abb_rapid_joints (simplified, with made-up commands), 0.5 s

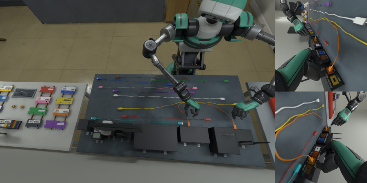R joints 109 47 -102 89 97 -28 -65, 692 -128 99, 72 -6 -70, 4 100 -4, 14, tips 15 27 124, 15 67 126, 7 44 74, -10 40 66, -21 39 59. L joints 111 51 -104 86 115 -31 -85, 690 170 98, 69 2 -72, 1 100 4, 14, tips 15 -26 124, 15 -68 126, 7 -44 74, -10 -40 66, -21 -39 59. Torso joints 165. Base. Camera 906 -398 939, -41 -11 -91, -7 99 -8
T_ROB_R: MoveAbsJ [109.5,46.9,-102.5,89.1,97.4,-27.7,-65.4], v10, fine, tool0;
T_ROB_R: g_MoveTo 13.8;
T_ROB_R: Set_thumb [15.2,26.7,123.8];
T_ROB_R: Set_index [15.3,67.4,125.6];
T_ROB_R: Set_middle [6.6,43.7,73.7];
T_ROB_R: Set_ring [-9.7,39.9,65.8];
T_ROB_R: Set_little [-21.1,38.6,59.3];
T_ROB_L: MoveAbsJ [110.8,50.8,-104.0,86.1,115.1,-31.4,-84.8], v10, fine, tool0;
T_ROB_L: g_MoveTo 14.3;
T_ROB_L: Set_thumb [15.1,-26.4,124.4];
T_ROB_L: Set_index [15.2,-67.5,125.7];
T_ROB_L: Set_middle [6.6,-43.9,74.1];
T_ROB_L: Set_ring [-9.6,-40.3,65.6];
T_ROB_L: Set_little [-21.3,-39.2,59.0];
Set_torso [164.8];
Set_base [0.0,0.0,0.0];

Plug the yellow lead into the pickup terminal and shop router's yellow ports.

T_ROB_R: MoveAbsJ [111.7,49.9,-105.5,91.9,91.3,-26.4,-56.8], v40, fine, tool0;
T_ROB_R: g_MoveTo 13.7;
T_ROB_R: Set_thumb [15.3,27.4,123.9];
T_ROB_R: Set_index [15.4,67.0,125.3];
T_ROB_R: Set_middle [6.4,43.9,73.1];
T_ROB_R: Set_little [-20.8,38.6,59.4];
T_ROB_L: MoveAbsJ [115.2,51.8,-109.7,90.7,106.8,-26.9,-72.0], v50, fine, tool0;
T_ROB_L: g_MoveTo 14.0;
T_ROB_L: Set_thumb [15.3,-26.7,124.3];
T_ROB_L: Set_index [15.1,-67.4,125.6];
T_ROB_L: Set_middle [6.6,-44.0,74.3];
T_ROB_L: Set_little [-21.4,-39.4,59.2];
